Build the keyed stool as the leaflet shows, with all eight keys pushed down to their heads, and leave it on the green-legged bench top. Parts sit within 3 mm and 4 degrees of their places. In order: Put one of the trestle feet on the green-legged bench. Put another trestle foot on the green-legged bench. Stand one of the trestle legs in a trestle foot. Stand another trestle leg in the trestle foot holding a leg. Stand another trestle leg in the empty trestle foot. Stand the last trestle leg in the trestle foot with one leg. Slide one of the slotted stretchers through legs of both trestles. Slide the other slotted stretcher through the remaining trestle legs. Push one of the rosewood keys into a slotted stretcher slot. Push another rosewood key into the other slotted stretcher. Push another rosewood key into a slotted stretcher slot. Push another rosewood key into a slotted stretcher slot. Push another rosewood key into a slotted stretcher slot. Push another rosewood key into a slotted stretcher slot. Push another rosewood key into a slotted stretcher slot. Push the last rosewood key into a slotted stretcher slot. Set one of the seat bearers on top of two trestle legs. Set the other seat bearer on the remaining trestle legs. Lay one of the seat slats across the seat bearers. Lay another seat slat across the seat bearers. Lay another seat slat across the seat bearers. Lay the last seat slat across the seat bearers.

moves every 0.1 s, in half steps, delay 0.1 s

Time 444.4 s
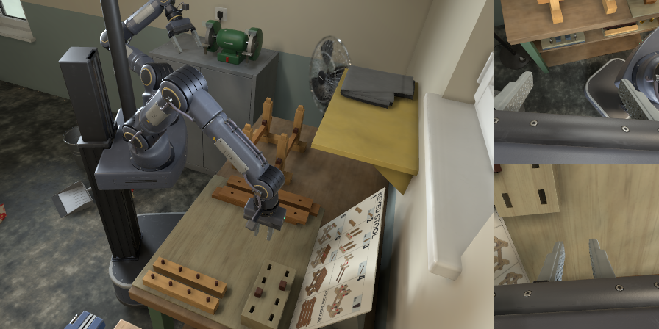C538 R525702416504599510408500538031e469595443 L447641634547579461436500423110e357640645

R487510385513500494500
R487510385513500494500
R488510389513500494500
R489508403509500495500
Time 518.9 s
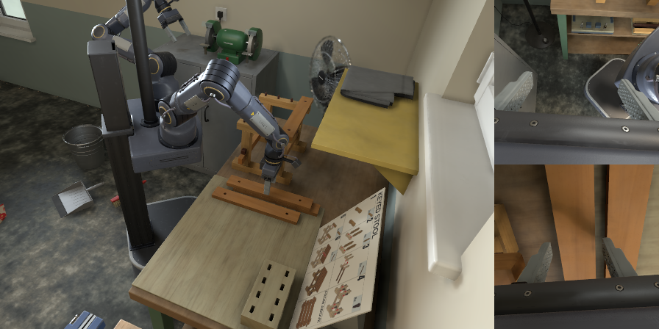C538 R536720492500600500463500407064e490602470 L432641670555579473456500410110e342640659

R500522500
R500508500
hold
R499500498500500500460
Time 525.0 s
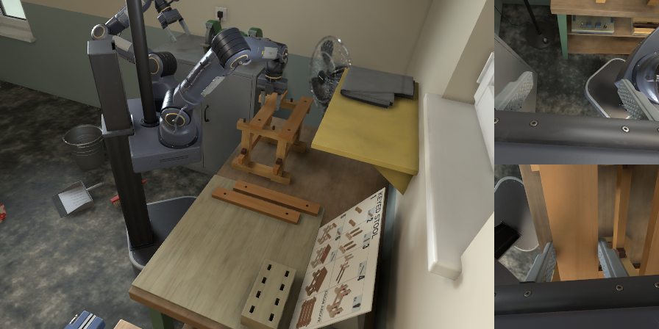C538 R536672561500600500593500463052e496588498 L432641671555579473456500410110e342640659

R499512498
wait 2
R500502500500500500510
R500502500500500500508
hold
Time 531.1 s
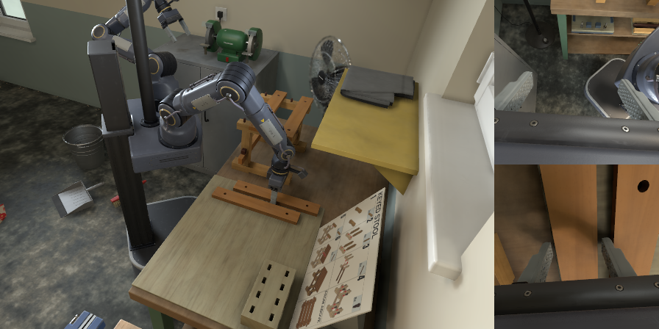C538 R543728489500600500462500407063e500605477 L432641670555579473456500410110e342640659

hold
R498500501500500500460
R498500501500500500490
R498500501502500499490
R499500498500500500490
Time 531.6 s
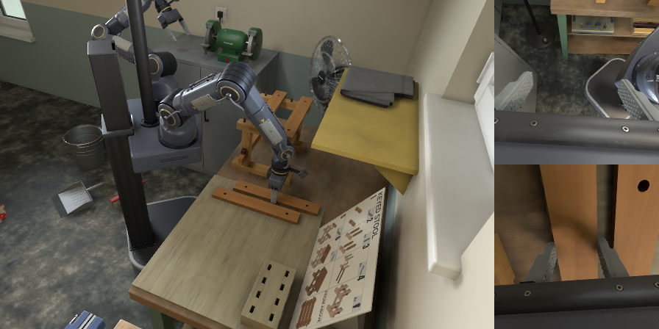C538 R543728489500600500462500407052e500605477 L432641670555579473456500410110e342640659

hold
hold
hold
hold
R500468500
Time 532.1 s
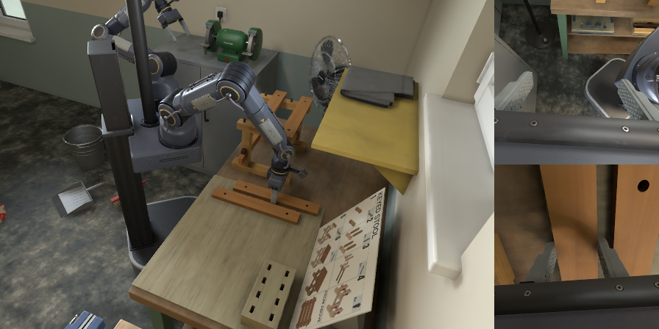C538 R543728489500600500462500407052e500605477 L432641670555579473456500410110e342640659

R499434498500502500500
R489402493500512500500
R476388486500524503500
R471384480498534507500
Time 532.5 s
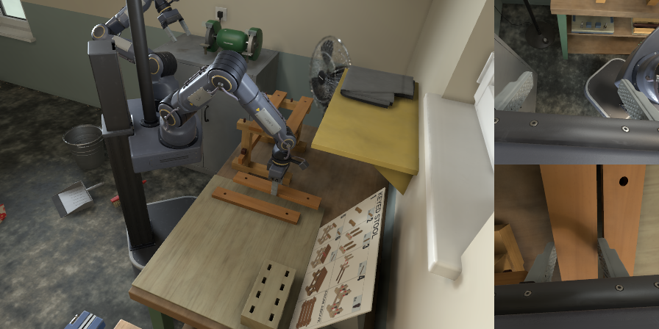C538 R541711487499600499455499411052e490594480 L432641670555579473456500410110e343640659

R467388478499538508500
R466388476499542508500
R464388478499542508500
R467388478498542510500
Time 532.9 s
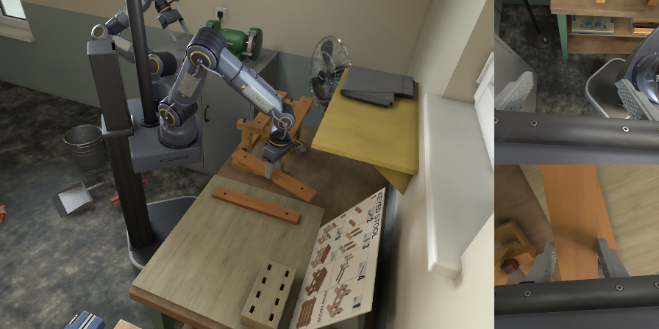C538 R535691483494600499434496425052e479585485 L432641670555579473456500410110e342640659

R469388481496540508500
R479394493495540507500
R492398512494540502500
R513408538492538499500
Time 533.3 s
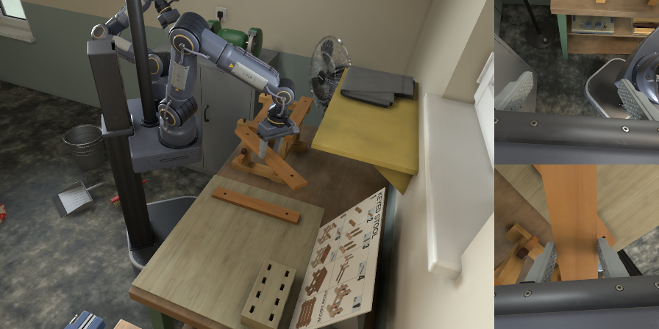C538 R530669481489599499416491447052e467578491 L432641670555579473456500410110e342640659

R530418563488536497500
R543436583486532496500
R551450595487530493500
R548470605488532492500
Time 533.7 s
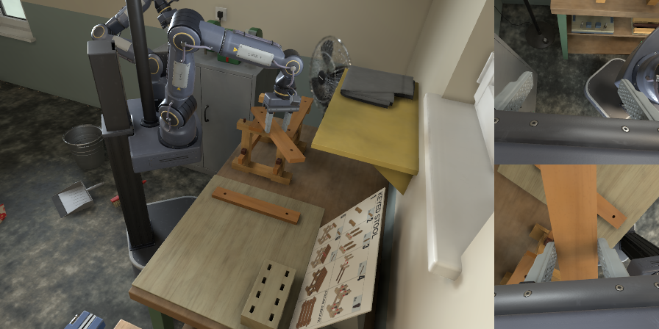C538 R536653495491599493405489470052e465576493 L432641670555579473457500410110e342640659

R541486608494534492500e552516497
R532502613499536493500e554518500
R524516617504538492500e555516508
R517528617507540492500
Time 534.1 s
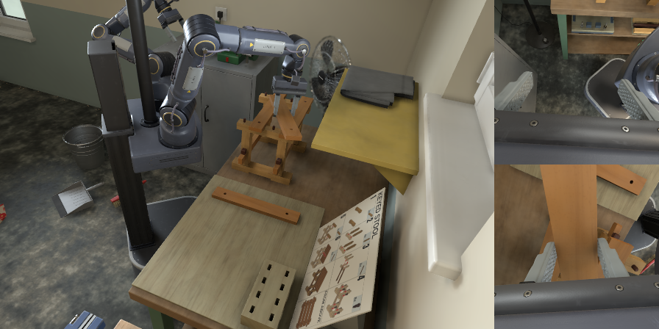C538 R544651517494599490400493495052e475579493 L432641670555579473457500410110e342640659

R512536618508540494500
R513538615508540494500
R512536611509538493500
R511530597508534494500
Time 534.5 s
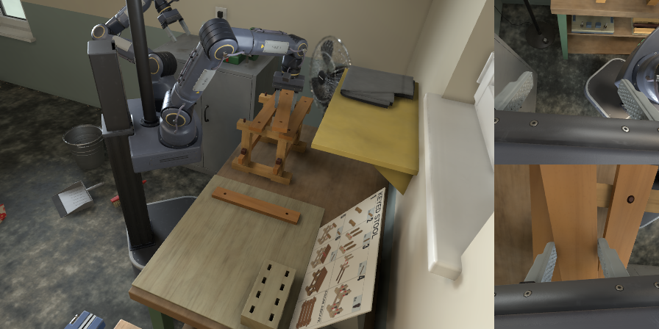C538 R547659542497600496403498523052e486582498 L432641671555579473457500410110e342640659

R507522573506526495500
R506510539503516495500
R500504513
hold
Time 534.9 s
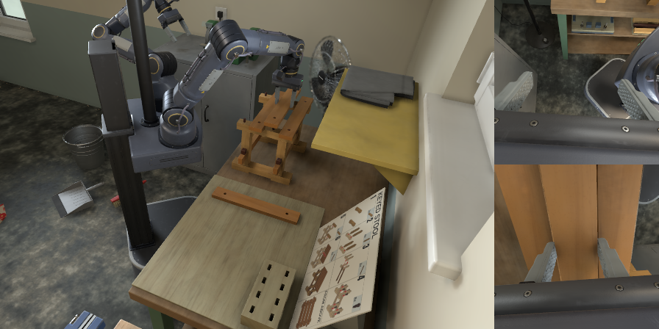C538 R549663555500600500408500538052e493584503 L432641671555579473456500410110e342640659

hold
hold
hold
R502506496501500502500
R502514493
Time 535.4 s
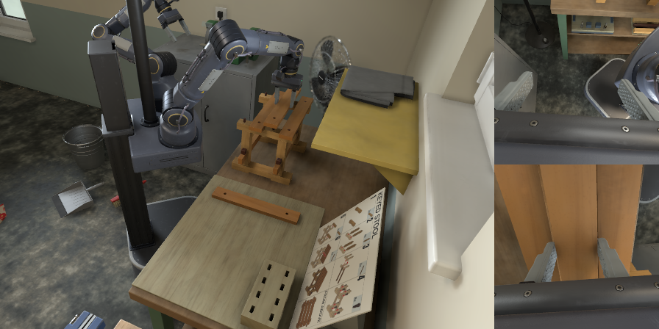C538 R549663555500600500408500538052e493584503 L432641671555579473456500410110e342640659

R502518493
R500514497
R499512498e510508497
R497514500
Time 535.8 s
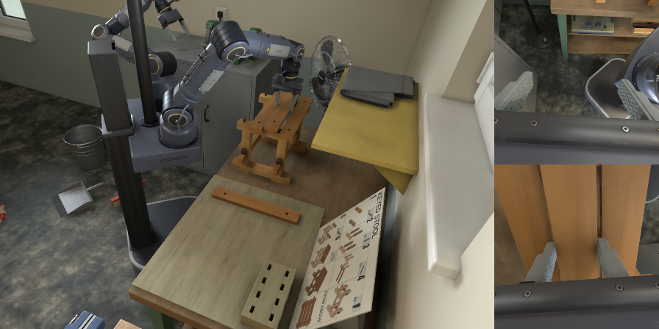C538 R549667554500600500408500538052e494585503 L432641671555579473456500410110e342640659

R499514498
R499512498
hold
hold
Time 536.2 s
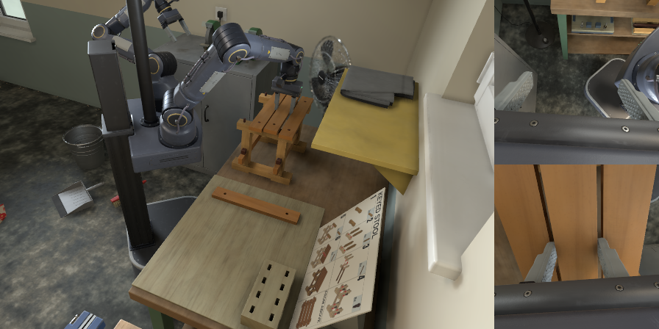C538 R549670554500600500408499538052e496586503 L432641671555579473456500410110e342640659

hold
R499498498498500501510
R499498498498500501508
hold
hold
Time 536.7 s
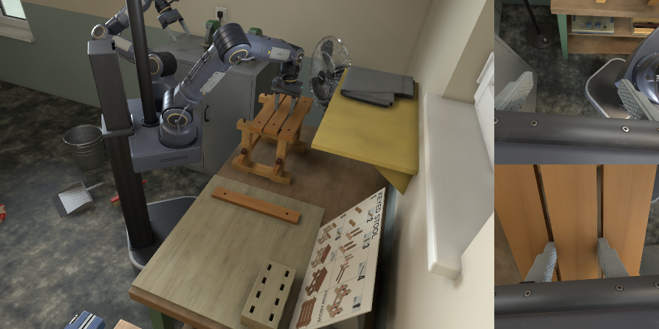C538 R549670554499600500407499538052e496587503 L432641671555579473456500410110e342640659

hold
hold
R499492498
R499476498
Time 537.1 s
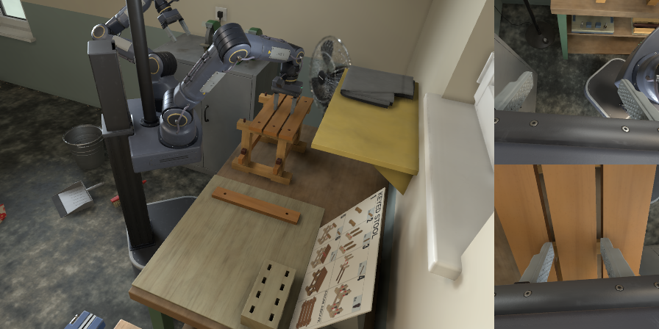C538 R549669554499600499408499538060e496586503 L432641671555579473456500410110e342640659

R499464498
R499464498
R500472497
hold
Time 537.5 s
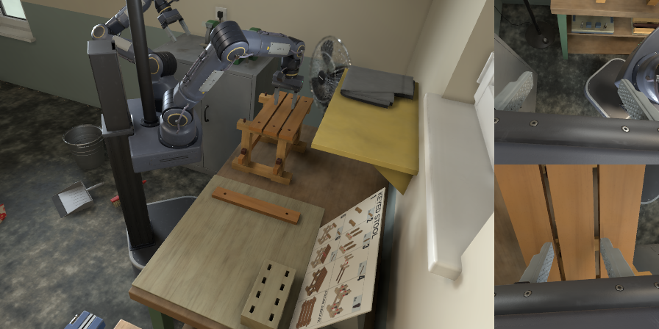C538 R549663554499600500408499538060e494585503 L432641671555579473456500410110e342640659

R499496498
hold
hold
R494500467500488500504
R487500436502478499500
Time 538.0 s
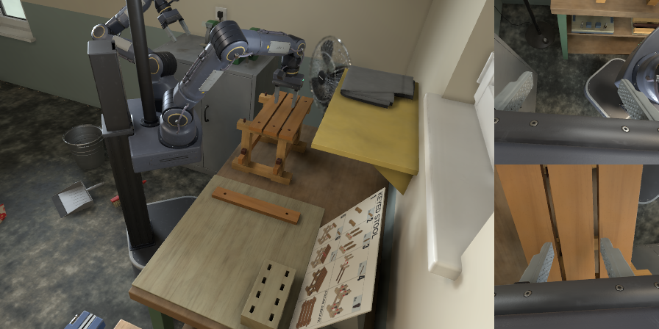C538 R549662554499600500407499537060e494585503 L432641671555579473456500410110e342640659

R483500408502468499500
R480502401500464500500
R478502402500462500500
R477502411500460500500
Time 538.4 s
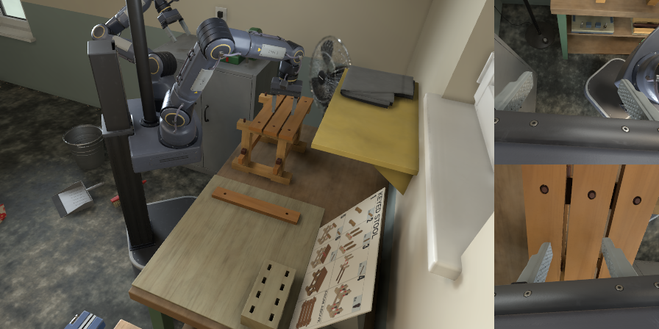C538 R546663536499600500401499515064e485582496 L432641671555579473456500410110e342640659

R476502422500460500500
R475502430500462500500
R474502436500462500500
R474502439500460500500
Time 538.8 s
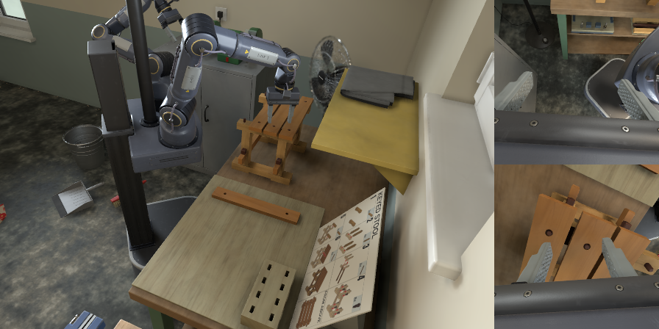C538 R540663519500600500401500484064e471578493 L432641671555579473456500410110e342640659

R474504439498460501500
R473506440498460501500
R477514442500460500500
R478526443500462500500
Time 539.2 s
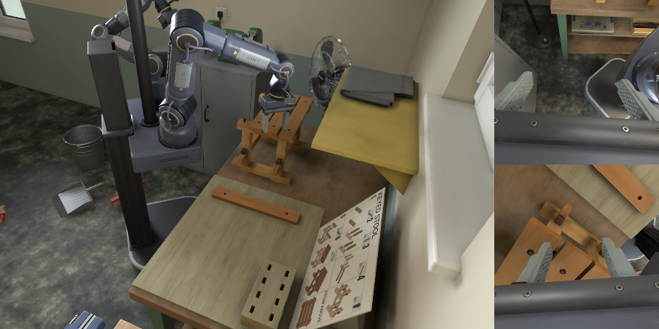C538 R536664508500600500408500460064e466576493 L432641670555579473456500410110e342640659

R481542441500462500500
R483554440500460500500
R485570440500460500500
R487582442500460500500
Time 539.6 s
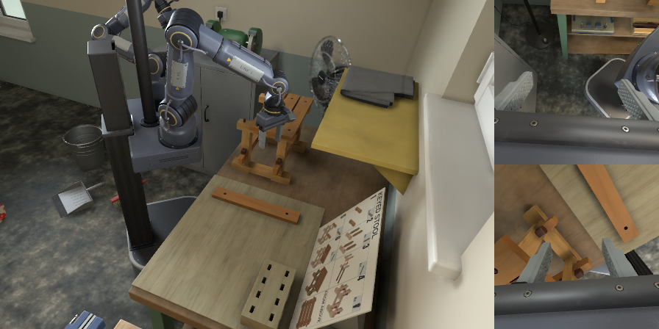C538 R531676495500600500425500434064e465576493 L432641671555579473456500410110e342640659

R488588443500462500500
R489592442500460500500e540528460
R489592442500460500500e541536455
R492588445499462498500e538538454
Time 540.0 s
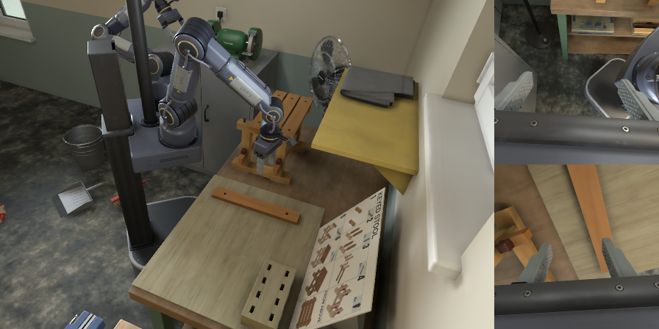C538 R529692485499600501443500418064e471580488 L432641671555579473456500410110e342640659

R492576455499468498500
R493556465500476500500
R497530480500488500500
hold
